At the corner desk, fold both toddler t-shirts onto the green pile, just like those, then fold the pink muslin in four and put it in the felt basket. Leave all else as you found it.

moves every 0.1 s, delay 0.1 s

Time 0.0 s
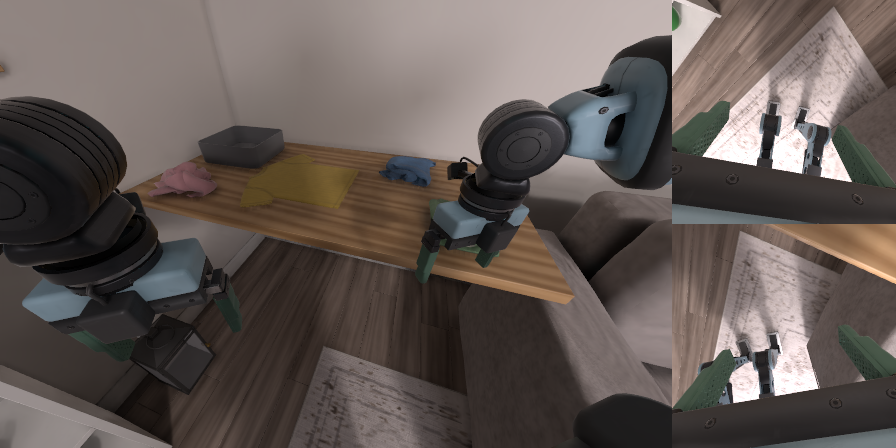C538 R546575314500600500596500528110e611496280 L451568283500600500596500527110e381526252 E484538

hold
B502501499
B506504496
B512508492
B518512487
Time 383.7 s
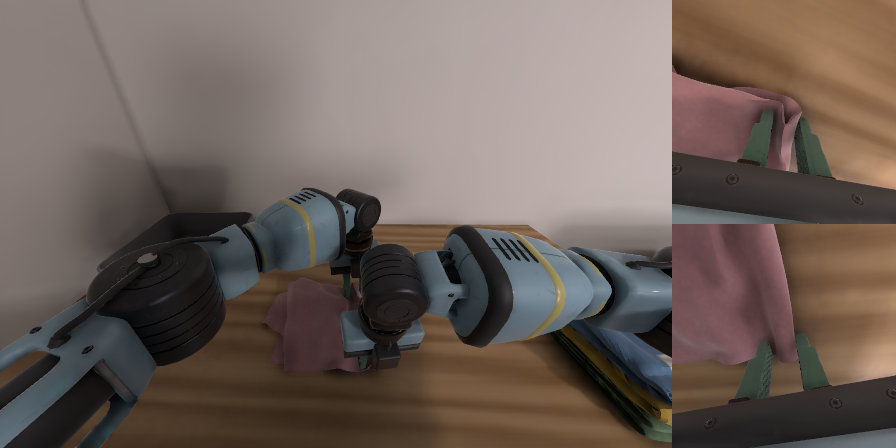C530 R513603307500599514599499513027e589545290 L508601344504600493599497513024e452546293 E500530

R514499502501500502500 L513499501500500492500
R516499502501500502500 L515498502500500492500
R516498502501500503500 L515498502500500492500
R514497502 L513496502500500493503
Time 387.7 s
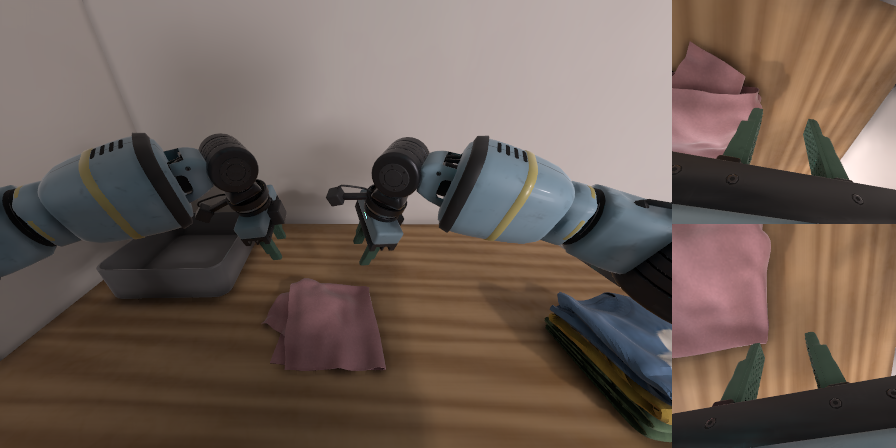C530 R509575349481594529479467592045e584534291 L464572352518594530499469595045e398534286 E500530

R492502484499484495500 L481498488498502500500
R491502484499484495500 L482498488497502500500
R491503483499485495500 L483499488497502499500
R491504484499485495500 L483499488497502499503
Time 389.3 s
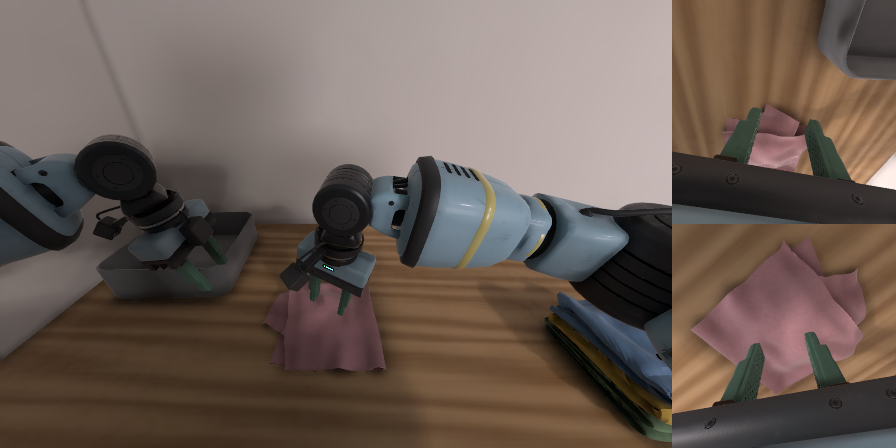C530 R492583321488599510409485539045e573535294 L440571328521597515510483598048e374536270 E500530

R487511484499486497500 L492502484497502500500
R487511484499487497500 L493502484497502500500
R487512485499487497500 L494502484497502500500
R487513485499487497500e486501501 L494502484497502500503
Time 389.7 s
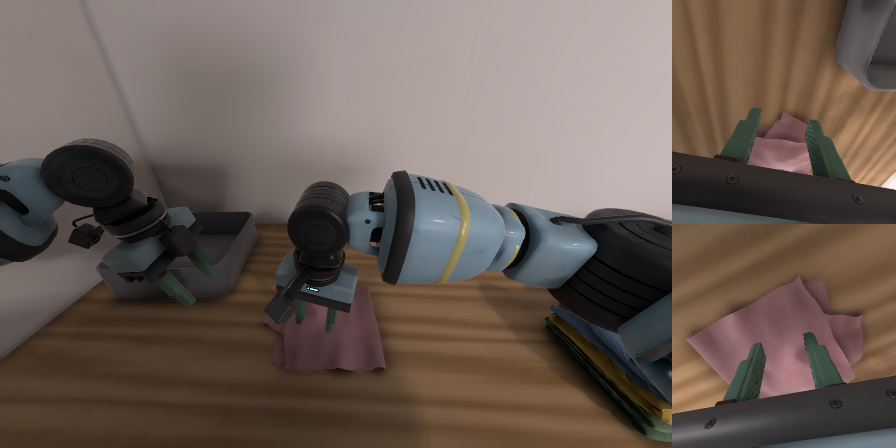C530 R486588314491599507402490519042e567537295 L437572321521597511513486598048e370536265 E500530

R486513485499486497500e484502501 L494503483498502500500
R486511486499487497500 L495503484498502500500
R492508491499492498500 L498502490
hold
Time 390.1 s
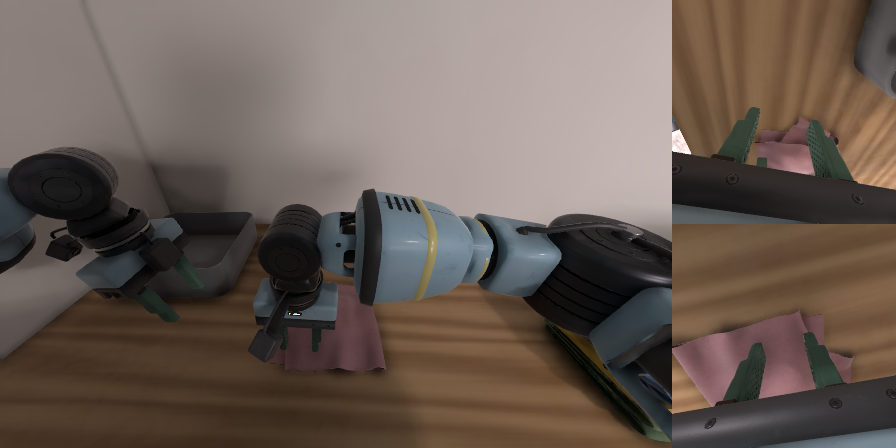C530 R481593308495600504400495500042e561539295 L435573315521597507516489598051e367537261 E500530

L500500500
hold
hold
L500500500
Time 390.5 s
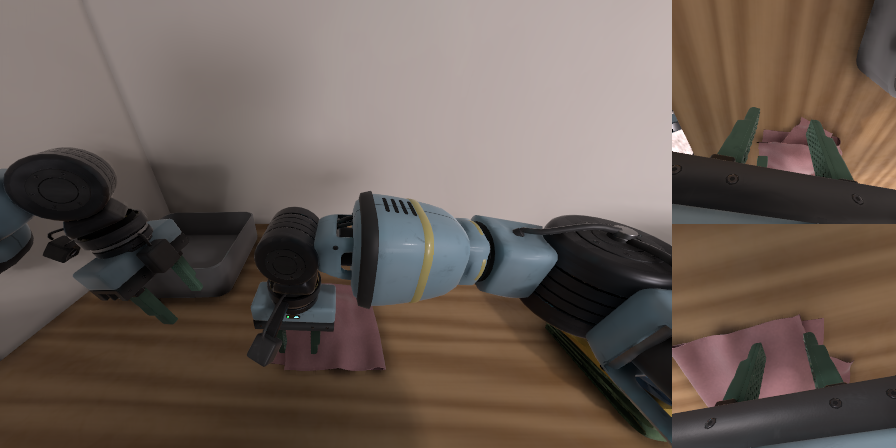C530 R481593308495600504400495499042e560539295 L435573314521598507516489598051e367537261 E500530

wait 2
R501507500499500499500
R503514500499500498500
R504516500499500498500
R504514499498500498500
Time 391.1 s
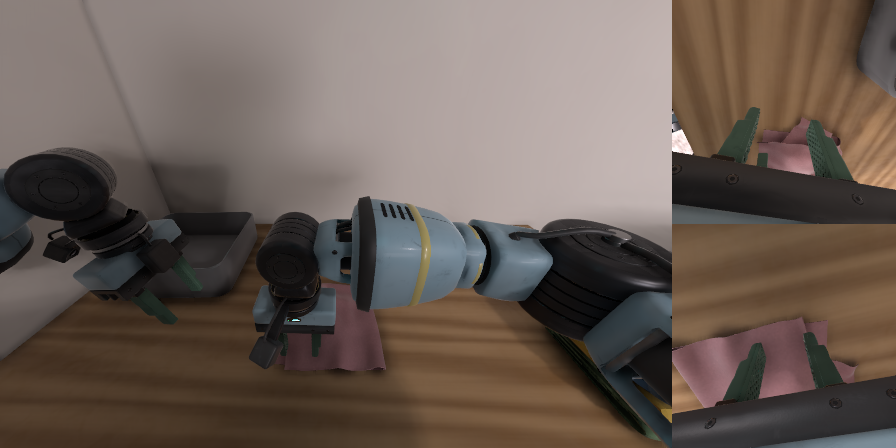C530 R481596308496600503400496500042e560541296 L435573314521598507516489598051e367537261 E500530

R503512499498500498500
R501510500499500498500
R500508500
R500508500
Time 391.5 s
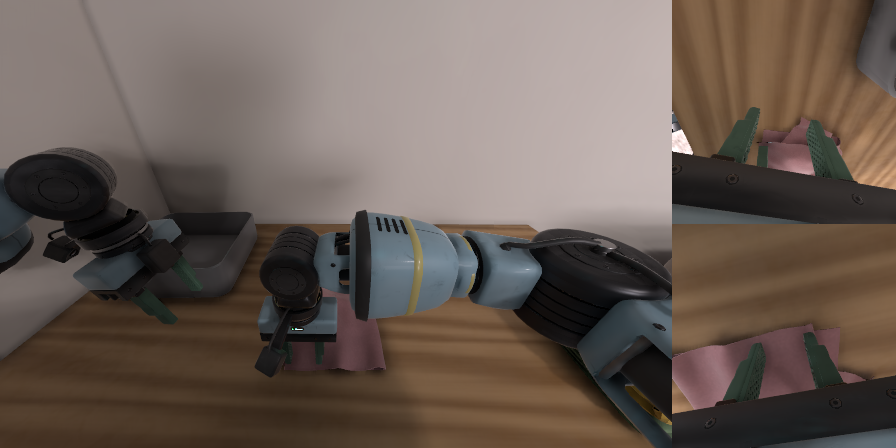C530 R483602308499600500400499500042e559544296 L435573314521598507516489598051e367537261 E500530

R501506500
R500504500500500500497
R500502500
hold
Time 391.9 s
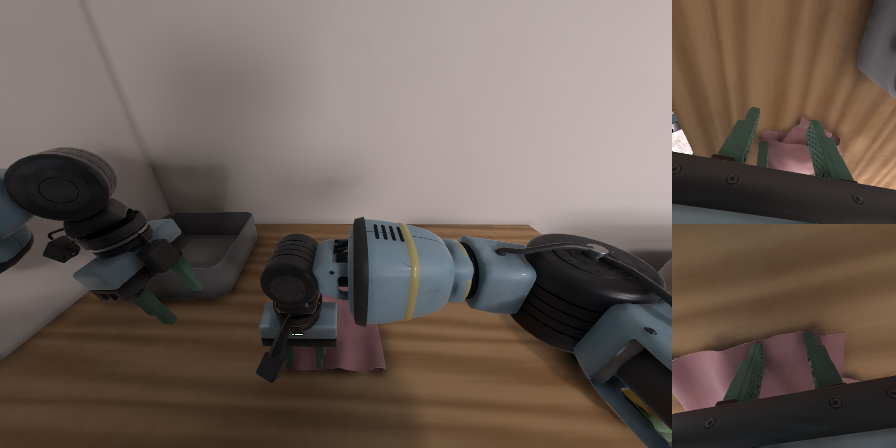C530 R483604307500600500400500500039e559545296 L435573314521598507516489598051e367537261 E500530

hold
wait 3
R500501501
R500502501
R500502500
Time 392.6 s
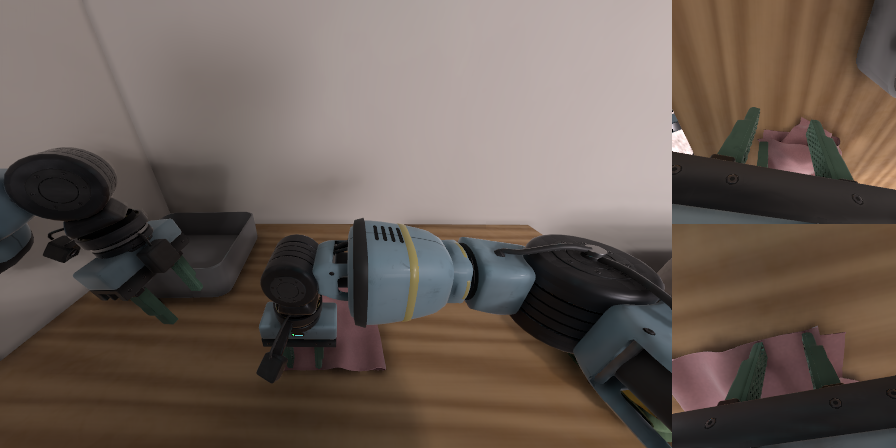C530 R483605308500600500400500500039e559545296 L435573314521598507516489598051e367537261 E500530

hold
hold
R497502500499500500492
R495502500499500500490
R494501500500500500492
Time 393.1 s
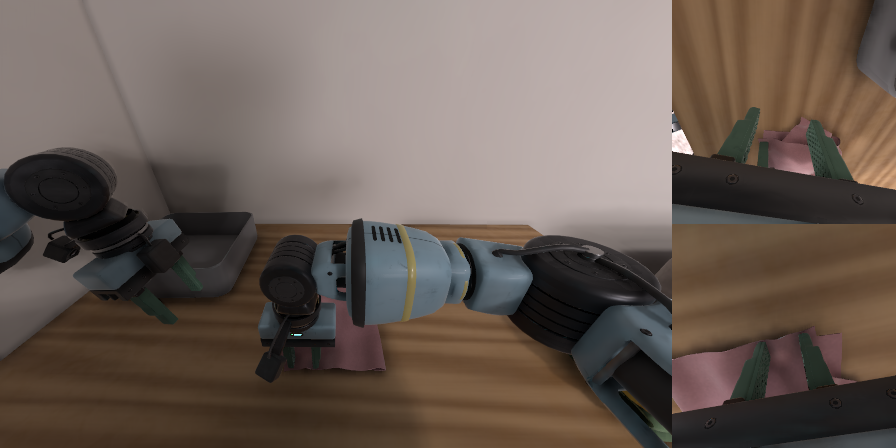C530 R482605308500600500400500500029e558546296 L435573314521598507516489598051e367537261 E500530

R495502499500500500490
R495502499
R495501500500500500490
R496502500500500500491
